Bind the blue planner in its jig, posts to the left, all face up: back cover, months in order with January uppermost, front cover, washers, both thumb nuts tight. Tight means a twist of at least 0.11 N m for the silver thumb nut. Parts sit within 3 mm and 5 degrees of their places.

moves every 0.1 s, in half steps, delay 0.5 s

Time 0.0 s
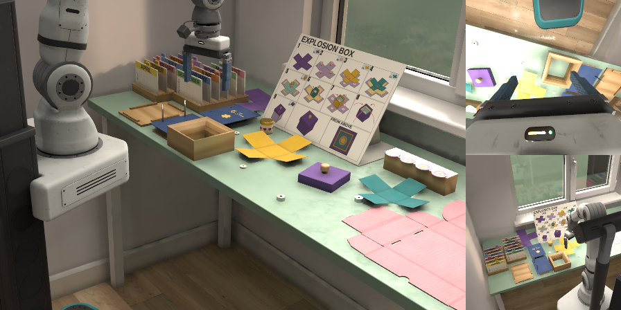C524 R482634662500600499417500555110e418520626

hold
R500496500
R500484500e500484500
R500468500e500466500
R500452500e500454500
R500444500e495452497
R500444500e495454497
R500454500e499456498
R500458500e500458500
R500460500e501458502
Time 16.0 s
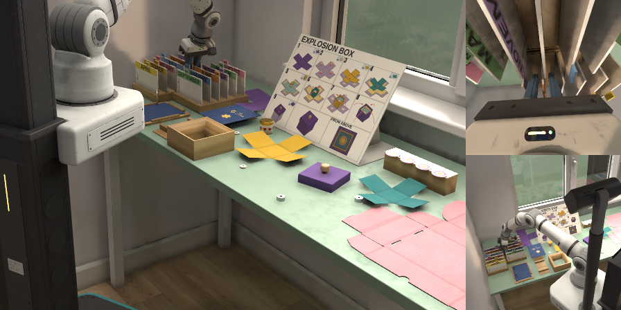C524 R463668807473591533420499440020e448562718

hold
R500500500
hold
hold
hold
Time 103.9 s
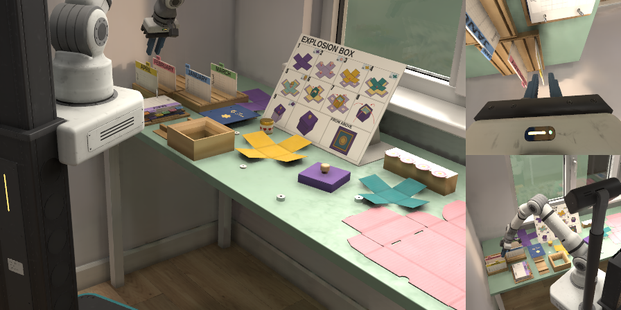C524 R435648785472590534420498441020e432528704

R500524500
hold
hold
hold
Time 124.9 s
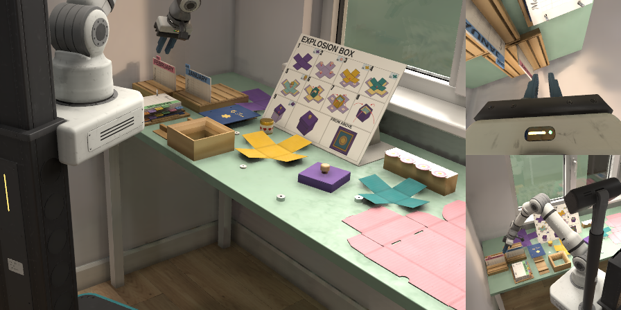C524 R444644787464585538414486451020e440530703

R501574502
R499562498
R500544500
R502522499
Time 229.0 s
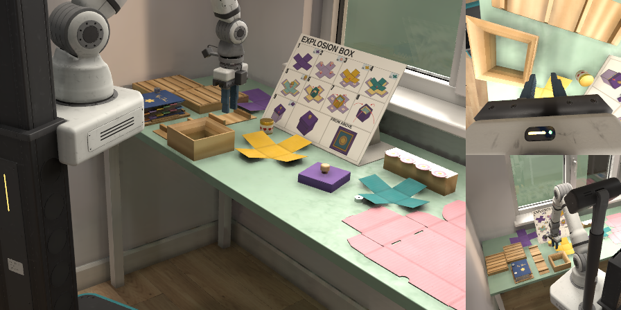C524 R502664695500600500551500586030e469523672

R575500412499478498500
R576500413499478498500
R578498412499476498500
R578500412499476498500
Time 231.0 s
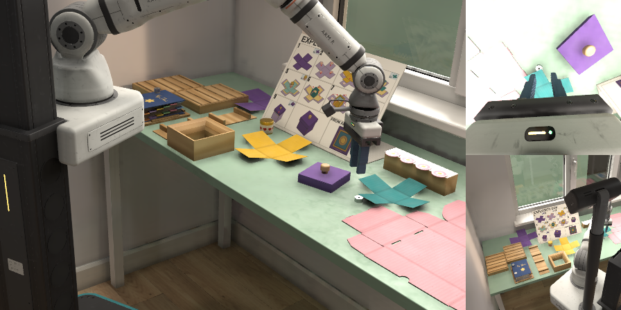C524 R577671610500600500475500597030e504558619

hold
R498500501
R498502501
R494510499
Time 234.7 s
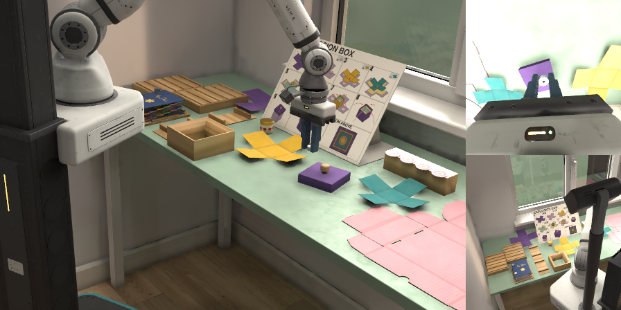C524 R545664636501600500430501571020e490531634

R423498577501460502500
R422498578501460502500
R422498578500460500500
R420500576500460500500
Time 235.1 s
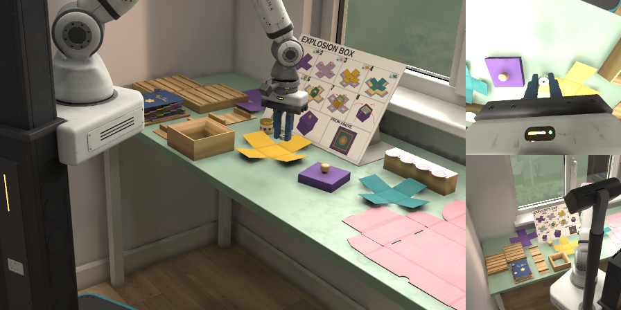C524 R529664652500600500412501547020e483525644

R423498577501460502500
R423498577501460502500
R423498577500458500500
R422498578500458500500
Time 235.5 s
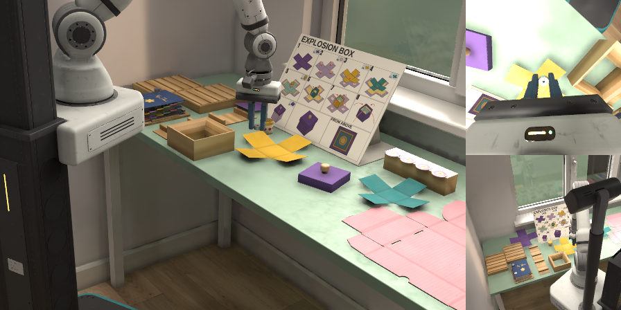C524 R512664668500600500402500520020e476521655

R422498578501460502500
R422500578501460502500
R423500577501460502500
R423498577500460500500
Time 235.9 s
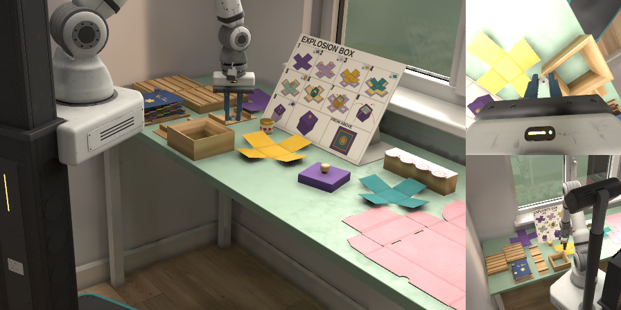C524 R496664684500600500400500491020e468519667

R422498578500460500500
R422498578501460502500
R422500578501460502500
R423500577501460502500
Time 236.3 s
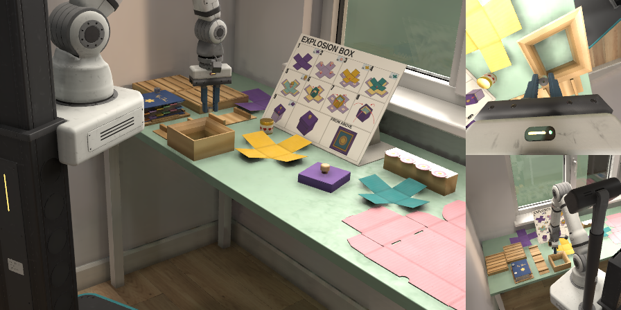C524 R480664700500600500407500462020e458518678

R422498578501458502500
R422498578501458502500
R420498576500460500500
R422500575500460500500
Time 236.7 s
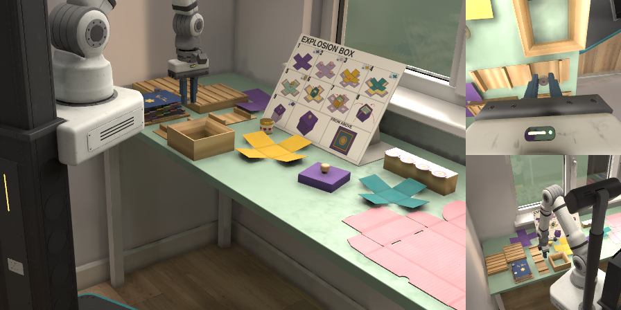C524 R464663716500600500422500437020e446518688

R423500577501460502500
R425498575501462502500
R431498567501464502500
R441500557500468500500
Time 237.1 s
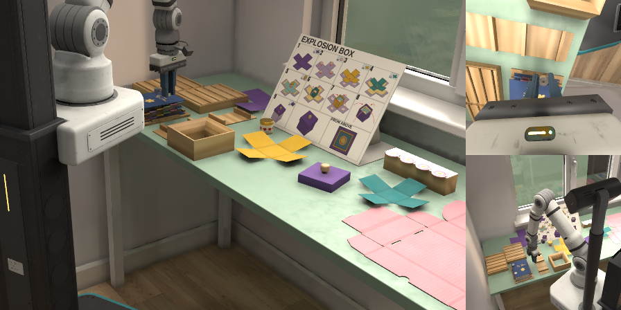C524 R448663731501600500444500417019e434520696

R453500547500476500500
R462498539501480502500
R477498522
hold
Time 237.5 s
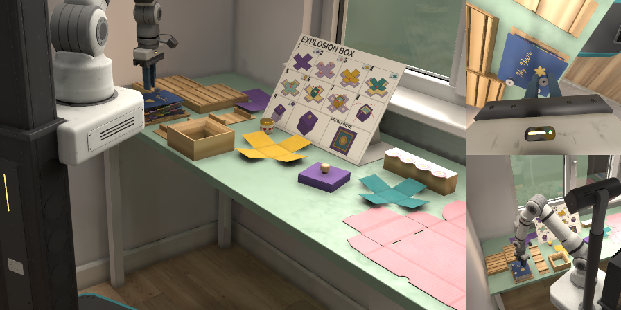C524 R433663747500600500469500405019e424524702

R500500500500500500500
hold
hold
R500510500
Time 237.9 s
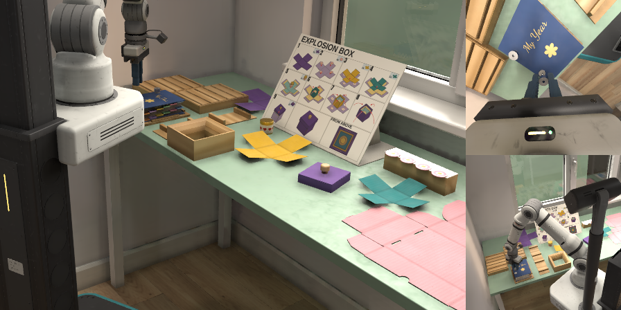C524 R425663755500600500483500401019e419526705

R502520499
R502528499
R503528500
R500524500
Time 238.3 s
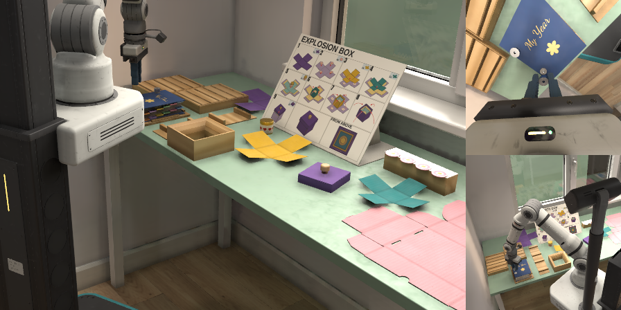C524 R425663755500600500483500401019e419526706

R500518500
R500514500
R500512500
hold
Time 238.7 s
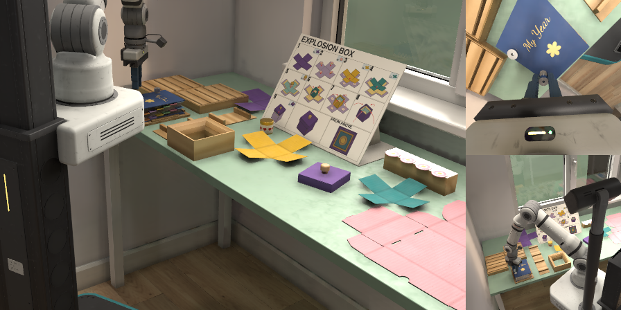C524 R425668755500600500483500401019e419529708

hold
hold
R500498500500506500500
R500498500500512500500
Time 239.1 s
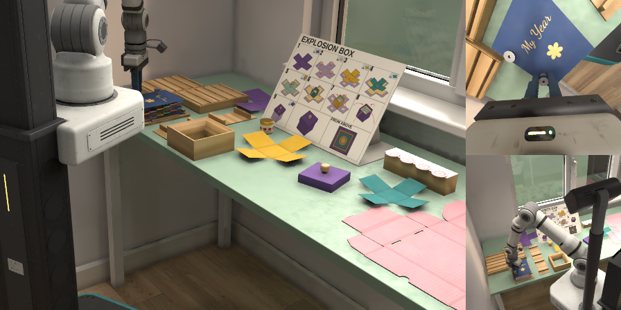C524 R425671755500600500483500401019e419532710

R500498500500522500500
R500498497500530500500
R500500497500536500500
R500500497500538500500
R499500498500540500500
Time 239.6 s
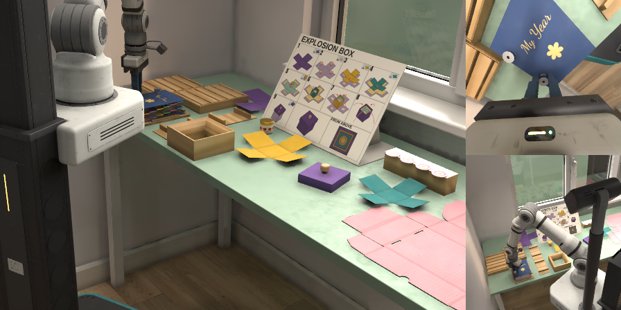C524 R425672755500600500480500402019e419532710

R499500498500540500500
R499500498500540500500
R499500498500540500500
R499500498500540500500
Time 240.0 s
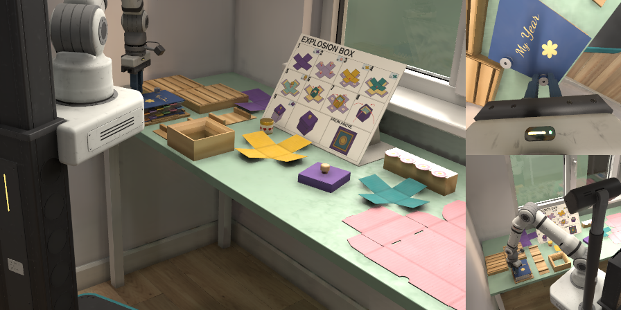C524 R425672754500600500460500409019e419532710

R499500498500540500500
R499500498500540500500
R499500498500540500500
R499500498500540500500
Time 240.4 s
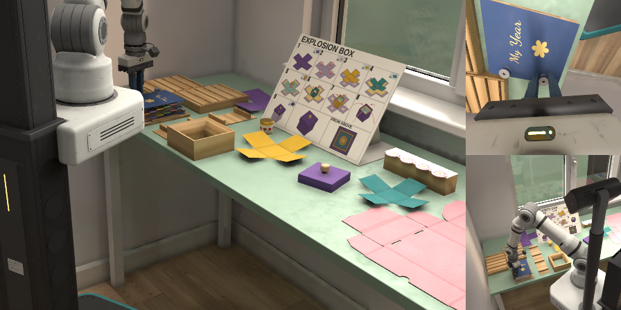C524 R425672754500600500435500424019e419532710

R499500498498540501500
R499500498498540501500
R499500498500540500500
R499500498500540500500
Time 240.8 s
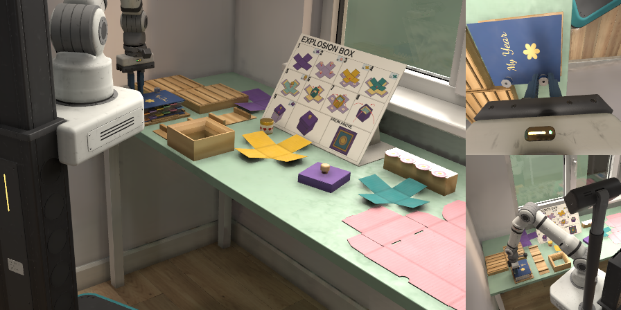C524 R424672754500600500416500446019e419532710

R497500500500540500500
R497500500500540500500
R497500500501540502500
R497500500501540502500
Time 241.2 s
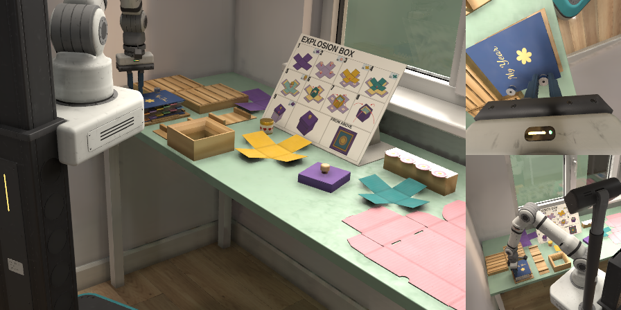C524 R424672754500600500404500472019e419532710

R497500500500540500500
R497500500498538501500
R497500500498538501500
R498500501500540500500
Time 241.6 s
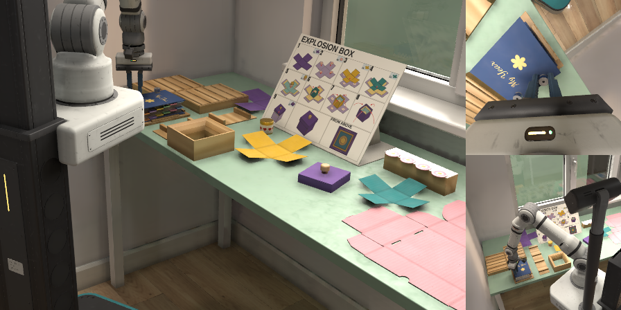C524 R424672754500600500400500500019e419532710

R498500501500540500500
R498500501500540500500
R498502501500540500500
R498502501500540500500
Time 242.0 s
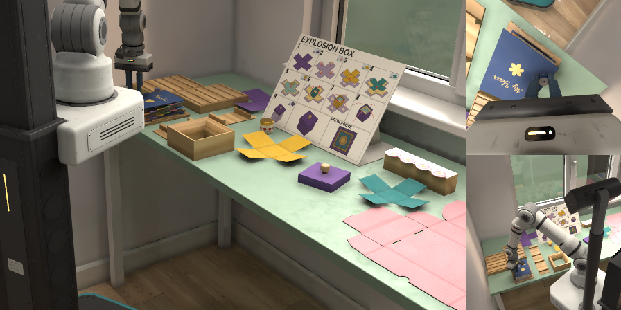C524 R423672754500600500404500528019e418532710

R498502501500540500500
R498502501500540500500
R498502501500540500500
R498502501500540500500
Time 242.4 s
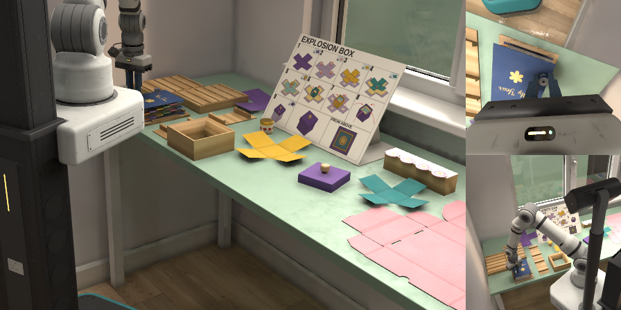C524 R423672754500600500416500555019e418532710

R498502501500540500500
R498502501500540500500
R498502501500540500500
R498502501500540500500
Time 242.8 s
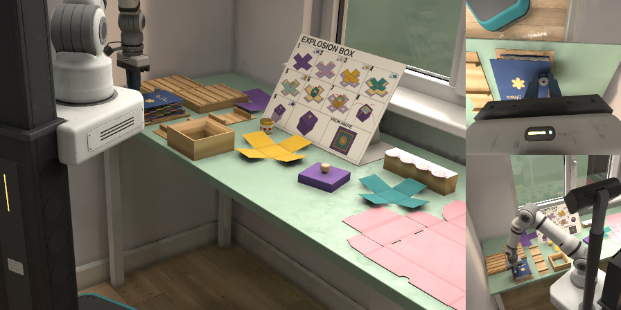C524 R422672754500600500435500576019e418532710

R500502500501540502500
R501502502501540502500
R501502502500540500500
R501502502500538500500
